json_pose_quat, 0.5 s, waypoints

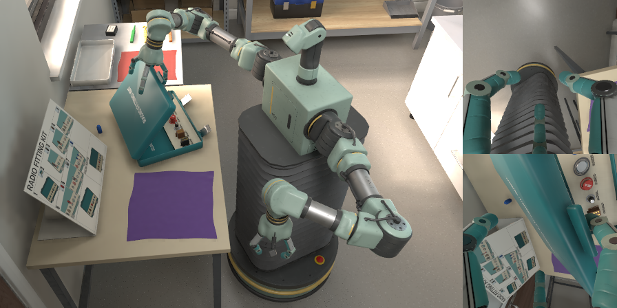R 463 -393 262, 33 -1 -95, -46 87 -17, 130, tips 0 -73 146, 63 37 147, -63 37 147. L 354 386 174, 0 0 -100, 100 -10 0, 64, tips 0 40 147, 34 -20 147, -34 -20 147. Base. Camera 760 909 1259, -31 -61 -73, -90 44 2
{"right": {"position": [0.463, -0.393, 0.262], "rotation": [0.158, -0.248, 0.955, -0.047], "gripper": 0.130, "thumb": [0.000, -0.073, 0.146], "index": [0.063, 0.037, 0.147], "middle": [-0.063, 0.037, 0.147]}, "left": {"position": [0.354, 0.386, 0.174], "rotation": [0.001, 0.741, 0.672, -0.001], "gripper": 0.064, "thumb": [0.000, 0.040, 0.147], "index": [0.034, -0.020, 0.147], "middle": [-0.034, -0.020, 0.147]}, "base": [0.000, 0.000, 0.000]}

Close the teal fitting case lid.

{"right": {"position": [0.389, -0.380, 0.170], "rotation": [0.163, -0.340, 0.926, -0.030], "thumb": [0.000, -0.073, 0.147], "middle": [-0.064, 0.037, 0.147]}, "left": {"index": [0.035, -0.020, 0.147], "middle": [-0.035, -0.020, 0.147]}}
